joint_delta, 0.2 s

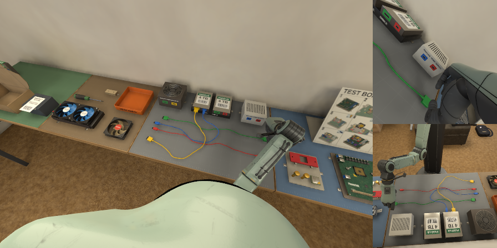R joints 24 22 99 14 -82 -36, 673 -204 42, 8 -18 -98, 98 20 5, 19, tips 22 30 129, 23 83 130, 8 53 89, -13 48 79. Torso joints 571. Base. Head 23 54. Camera 98 28 743, 55 23 -81, 39 -92 0

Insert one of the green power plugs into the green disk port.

R502490481470537526500t500499500i500499500m500500500r500500500 B500500500
